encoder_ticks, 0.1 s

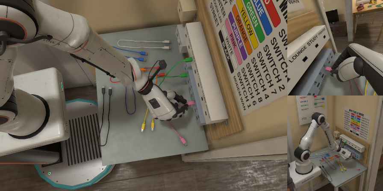R joints -5 31 127 79 -47 53, 662 -81 120, 72 6 -69, -2 -99 -11, 0, tips 21 55 177, 23 76 179, 9 63 96, -14 59 85, -31 57 77. Torso joints 556. Camera 450 -270 920, 7 32 -95, 97 -24 -1
1989,2406,3493,2948,1512,2647,0,21,55,177,23,76,179,9,63,96,-14,59,85,-31,57,77,556

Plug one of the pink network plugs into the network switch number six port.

1988,2406,3494,2944,1511,2650,1,21,52,176,23,80,178,9,64,101,-14,59,89,-30,55,82,556
